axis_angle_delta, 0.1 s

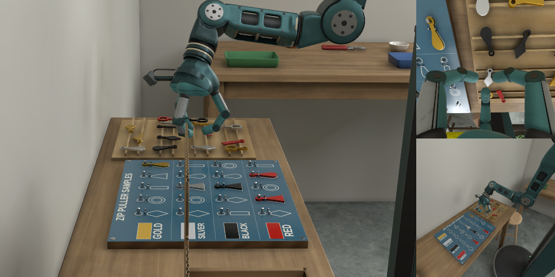R 433 57 849, -1 0 -100, -52 -85 0, 29, tips 0 -23 137, 20 11 137, -20 11 137. Base. Camera 461 1393 1302, -4 -94 -33, -100 4 2

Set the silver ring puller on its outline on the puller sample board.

position: -3.2 -4.8 -0.1; rotation: -0.04 0.02 1.00 3.6; thumb: 0.0 0.0 0.0; index: 0.0 0.0 0.0; middle: 0.0 0.0 0.0
base: 0.0 0.0 0.0
